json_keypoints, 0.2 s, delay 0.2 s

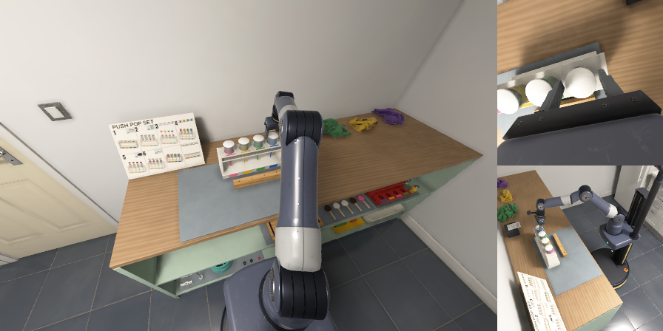R 702 -208 205, 27 1 -96, 2 -100 0, 68. Base. Head -17 46. Camera 20 130 743, 67 -20 -72, -28 -96 0
{"arm": {"points": [670.0, -208.8, 320.4, 701.5, -164.0, 204.9, 702.8, -252.0, 204.7]}, "base": [0.0, 0.0, 0.000], "head": [-0.289, 0.797]}

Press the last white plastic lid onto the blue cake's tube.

{"arm": {"points": [669.0, -208.7, 326.4, 700.4, -164.1, 210.9, 701.7, -251.9, 210.7]}, "base": [0.0, -0.1, 0.000]}
